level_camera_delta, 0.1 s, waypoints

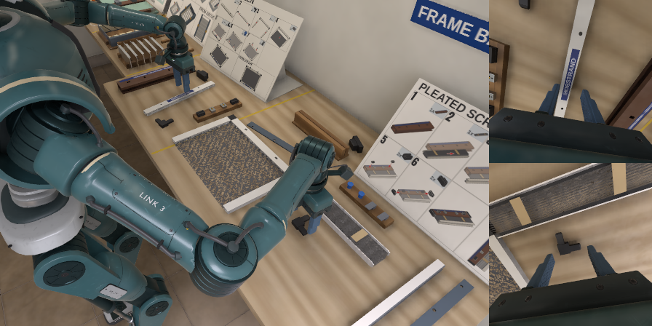R 143 680 504, 0 100 0, 49 0 -87, 64. L -217 681 1085, -1 100 0, -66 0 75, 40. Base. Camera 1577, 0 70 71, 100 -1 0

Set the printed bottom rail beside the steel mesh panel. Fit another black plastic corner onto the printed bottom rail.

R498516501 L507514495500499500500 B501500500
